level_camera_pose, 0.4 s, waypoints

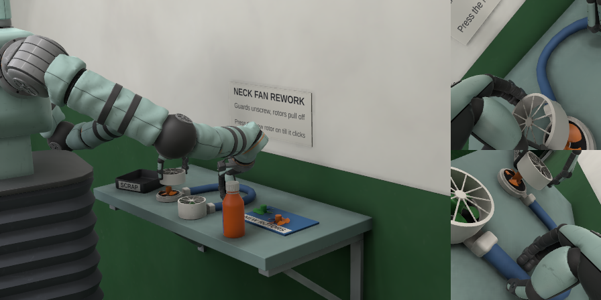R -13 562 1714, 0 100 0, -44 0 90, 20, tips 13 23 104, 17 56 105, 4 56 105. L -163 515 1826, 0 100 1, -75 1 -66, 64, tips 13 0 104, 19 -76 105, 5 -77 105. Base. Camera 585, -1 24 97, 100 4 0
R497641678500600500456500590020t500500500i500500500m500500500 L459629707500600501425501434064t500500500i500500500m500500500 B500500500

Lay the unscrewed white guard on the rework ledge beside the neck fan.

R496631680499600500455500589035t500491500i501507500m500507500 L470629722500600500402500479049t501476499i499512500m499510499 B501501500
